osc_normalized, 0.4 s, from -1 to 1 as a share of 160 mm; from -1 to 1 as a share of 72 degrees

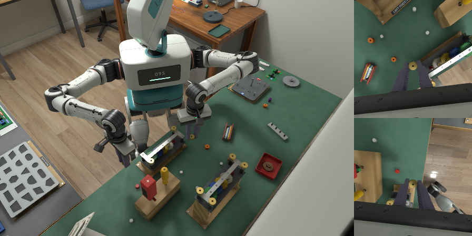R 498 -223 125, 0 -1 -100, -86 -51 0, 23. L 447 78 138, 0 0 -100, 7 -100 0, 23. Base. Camera 1070 -160 1029, -63 17 -76, 24 97 2

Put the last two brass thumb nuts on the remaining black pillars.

[-0.138, 0.318, 0.097, 0.000, 0.000, 0.667, 1.00, -0.193, -0.151, 0.007, -0.001, 0.005, 0.677, 1.00, 0.000, 0.000, 0.000]
